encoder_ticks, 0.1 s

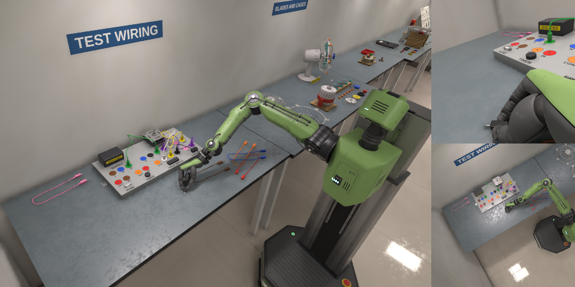R joints -35 97 98 -8 155, 528 -463 14, 47 51 -72, 73 -68 0, 0, tips 16 35 124, 16 57 126, 7 44 66, -10 41 58. Torso joints 486. Base. Camera 1034 284 957, -53 -60 -61, -79 61 9
1650,3154,3158,1961,3817,0,16,35,124,16,57,126,7,44,66,-10,41,58,486,0,0,2048

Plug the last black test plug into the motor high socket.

1657,3148,3152,1975,3802,0,17,47,120,18,44,121,7,44,64,-10,41,57,486,0,0,2048
